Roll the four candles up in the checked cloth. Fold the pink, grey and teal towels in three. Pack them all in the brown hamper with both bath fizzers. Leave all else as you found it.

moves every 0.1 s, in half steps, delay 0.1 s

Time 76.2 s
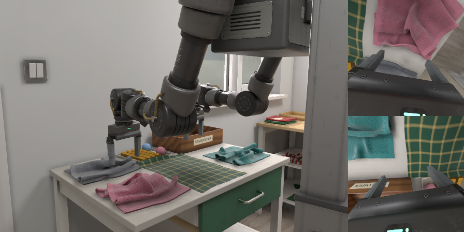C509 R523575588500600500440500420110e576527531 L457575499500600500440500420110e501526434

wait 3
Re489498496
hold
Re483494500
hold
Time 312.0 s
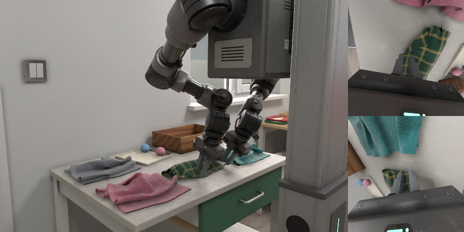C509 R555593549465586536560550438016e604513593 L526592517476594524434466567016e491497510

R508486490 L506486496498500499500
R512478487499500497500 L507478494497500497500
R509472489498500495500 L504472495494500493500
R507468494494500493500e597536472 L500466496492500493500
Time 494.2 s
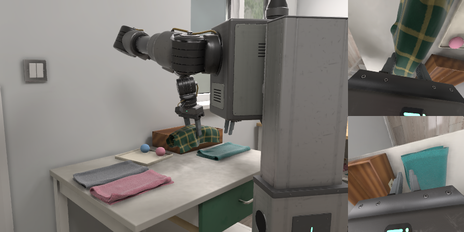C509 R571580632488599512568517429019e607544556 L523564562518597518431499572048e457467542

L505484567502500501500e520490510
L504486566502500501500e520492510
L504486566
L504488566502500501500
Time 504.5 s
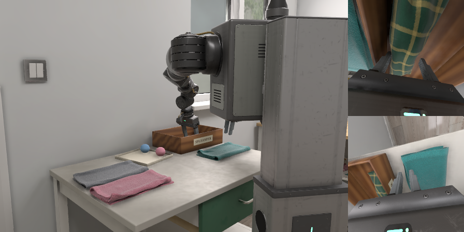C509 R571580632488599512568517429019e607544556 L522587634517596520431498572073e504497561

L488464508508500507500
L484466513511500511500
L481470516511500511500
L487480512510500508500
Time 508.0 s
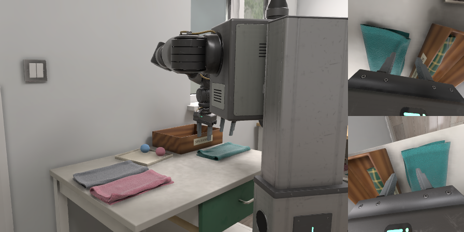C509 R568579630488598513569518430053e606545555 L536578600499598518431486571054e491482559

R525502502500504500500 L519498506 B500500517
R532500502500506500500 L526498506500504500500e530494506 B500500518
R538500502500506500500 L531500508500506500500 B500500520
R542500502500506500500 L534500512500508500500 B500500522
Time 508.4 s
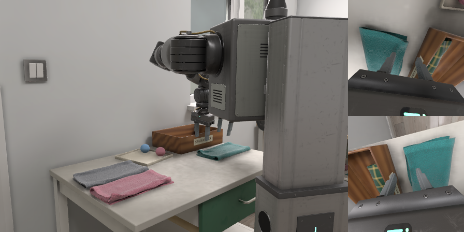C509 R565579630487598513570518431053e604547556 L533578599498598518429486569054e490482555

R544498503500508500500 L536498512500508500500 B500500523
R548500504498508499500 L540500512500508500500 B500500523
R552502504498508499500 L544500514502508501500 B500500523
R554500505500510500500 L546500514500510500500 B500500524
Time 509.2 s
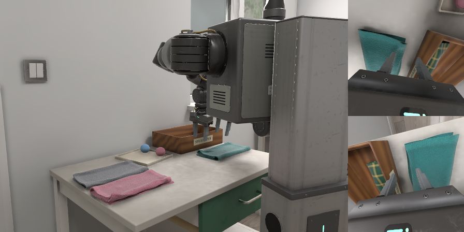C509 R562579630487598512572518432053e601554558 L532579598498598518429486569054e494483547

R550500503500510500500 L540500512502508501500 B500500518
R547502502500508500500 L538500513502508501500 B500500515
R542500504500506500500 L536500512500508500500 B500500513
R538500502500506500500 L532500511500506500500 B500500511
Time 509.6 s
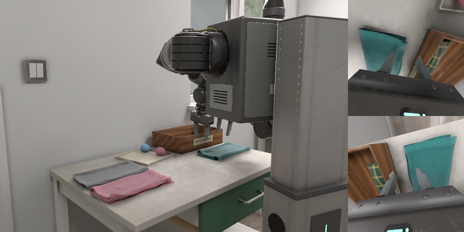C509 R564579630487598513571518432053e602556559 L533578599498598518429486569054e498484544

R532500502500506500500 L525500508500504500500 B500500508
R525500502 L519500506501504498500 B500500505
R521498502500504500500 L517500505501504498500
R517500500 L516500504500504500500
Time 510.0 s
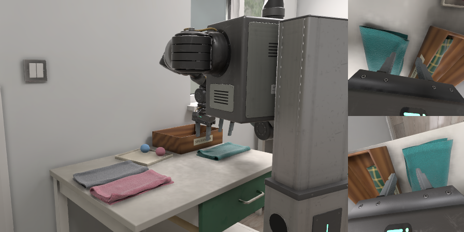C509 R567579630487598513570518431053e603558559 L535578599499598518430486570054e501485543

R513500501 L512498503
R511500500500502500500 L506500500
L502500501
hold
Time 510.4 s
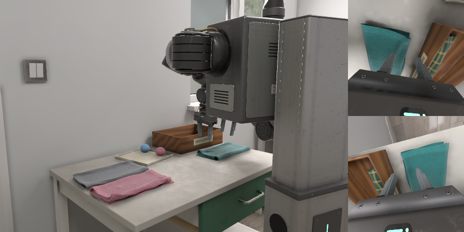C509 R569579630487598513568518429053e604558559 L537578600499598518431486571054e504485543

hold
hold
R500510500493500495504 L501510498495500496503
R499522497489500489500 L501522496490500494500
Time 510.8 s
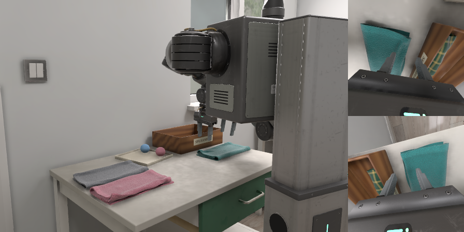C509 R569579630488598513568518429053e604558559 L537579600499598518431486571054e504485543

R496534499483500482500 L502538494485498490500
R498540499480500481500 L502546494481498488500
R501542498481500482500 L502548494482500486500
R501544498484500485500 L501548496486500488500
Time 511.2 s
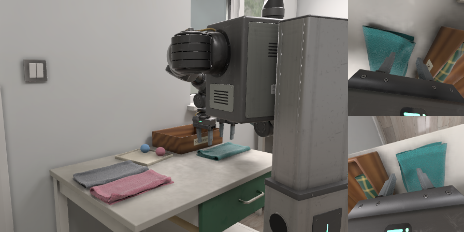C509 R569587630500600500570500428057e603555563 L537587599506600506430500572057e508492543

R501542498489500489500 L501542498489500491500
R498536499492500493500 L501536498492500493500e534532496
R501528498 L502526501e514512497
R500520500 L498520499e497496503
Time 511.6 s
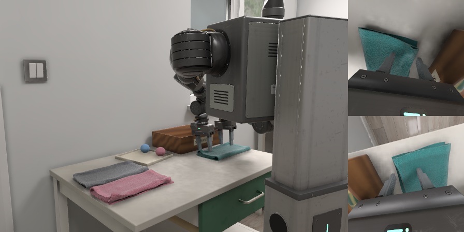C509 R569595630507599492569490429057e601552566 L538595599513599499431510571057e516501542

R498512499 L500512500500500500500e496492499
Le497492501
R500502500 L500502500
hold
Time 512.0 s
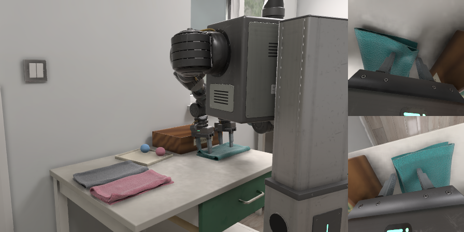C509 R569597629507599493569490429057e601551566 L538597599513599498431510571057e516500542

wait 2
R500502500
R500504500 L500504500
R500506500
hold
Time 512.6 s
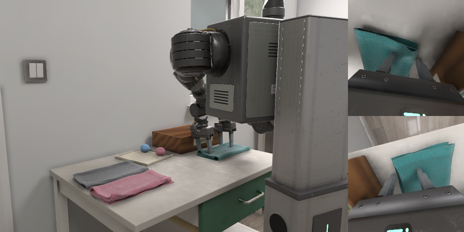C509 R569597630507599493569490429057e601552566 L538597599513599498431511571057e516500542

L498504499
R500506500
hold
L500504500
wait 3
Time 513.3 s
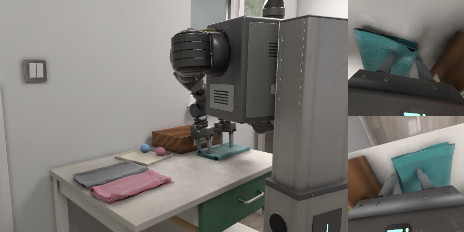C509 R569598629507599493569489429057e601551566 L538597599514599499431511571057e516500542

R500506500500500500497 L500504500500500500497
hold
L500504500500500500497
R500504500500500500497 L497504501502500501497
R499504502501500503497 L497504501502500501497
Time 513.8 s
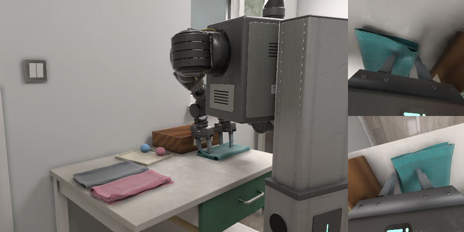C509 R569598629508599492569489429054e601551566 L538597598514599498431511571053e515500542

R497506501 L497504501499500502497
R497506501502500501497 L497504501499500502497
R499506502500500500500 L499506502502500501497
R499506502500500500497 L499506502502500501497
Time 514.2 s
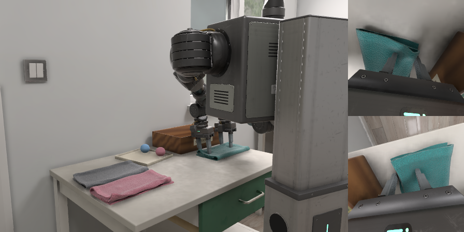C509 R569597629508599492569489429049e601551566 L538597598514599498431511571048e516500542

L499504504500500500497
R499506504502500501497 L499504504499500502497
L499506504501500503497
R499506502501500503497 L499506502502500501497
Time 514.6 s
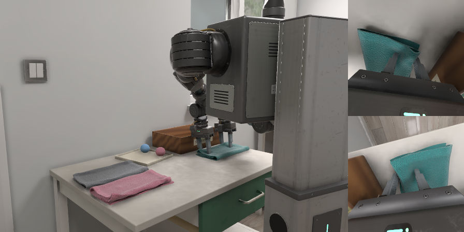C509 R569597629508599492569489429045e601551566 L538597598514599498430511571043e516500542

L497506501500500500497
R499506504500500500497 L497506503500500500497
hold
R499506502502500501497
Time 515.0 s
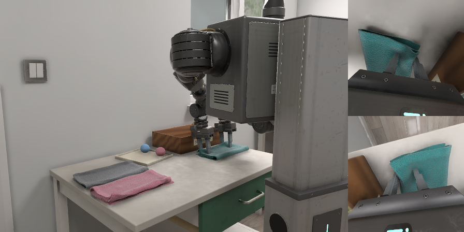C509 R569597629508599492569489429040e601551566 L538597598514599498431511571038e515500542

hold
L499504502
hold
hold
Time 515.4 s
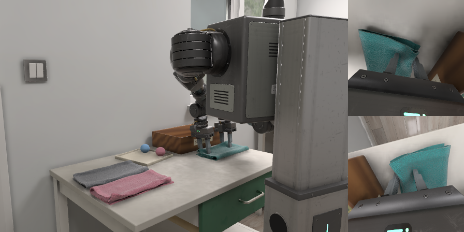C509 R569597629508599493569489429038e601551566 L538597598514599498431511571038e515500542

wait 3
R497506501500500500497 L499506502500500500497
R499506502498500499500 L499506502501500498500
R499506502496500499497 L499506502501500496497
R499506502496500499500 L497504501500500494500
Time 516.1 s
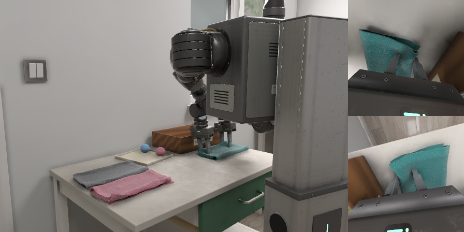C509 R569597629509599491569488429034e601551566 L538597598515599498431512571034e515500542

R497506501496500499497 L497504503500500494497
R499504502497500497500 L497506503500498494500
R500506500499500497497 L499506502501500496497
R500506500500500500500 L499504502
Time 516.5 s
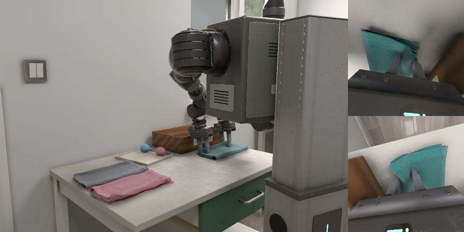C509 R569597629511599489569484429030e600549568 L538597598520598498431515571029e512500542

R499504502499500502497 L499504502502500501497
hold
R497506501500500500497 L497504501500500500497
hold
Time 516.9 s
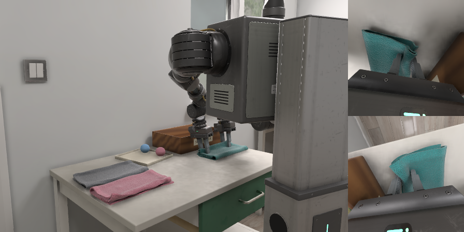C509 R569597629510599488569484429026e600549568 L538597598520598499431515571025e511500542

R499506502502500501497
hold
hold
R499502502500500500500 L499502502500500500500
hold
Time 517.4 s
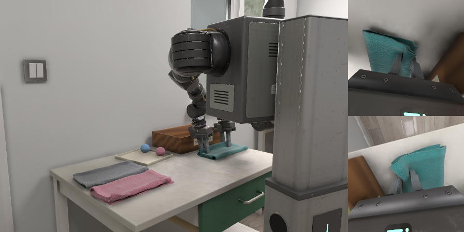C509 R569597629511599489569485429024e600549568 L538597598520598499431515571024e511500542

hold
hold
hold
R499504502500500500490 L499502502500500500490
R499504502500500500490 L499502502500500500490
